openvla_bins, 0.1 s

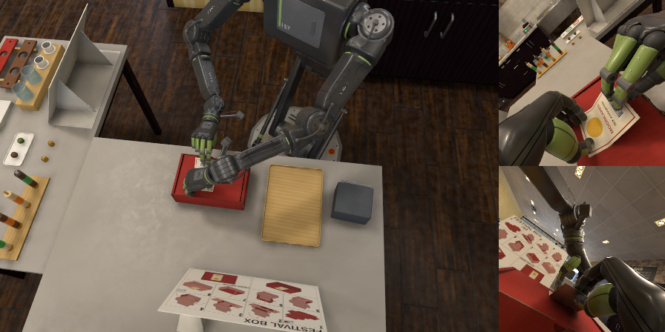R -148 -19 1257, -11 99 8, -13 7 -99, 0, tips 15 42 124, 24 53 125, 6 53 125, -10 43 56, -22 42 51. L -162 66 1243, 3 44 90, 99 12 -9, 31, tips 15 -24 124, 21 -70 125, 4 -70 125, -12 -70 122, -28 -73 109. Base. Camera 2011, -4 -43 -90

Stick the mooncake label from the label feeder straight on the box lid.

128 128 128 128 128 128 1 128 128 128 128 128 128 128 128 128 128 128 128 128 128 128 128 128 129 128 128 128 46 128 126 128 128 129 128 128 128 128 128 128 128 128 128 128 128 128 128
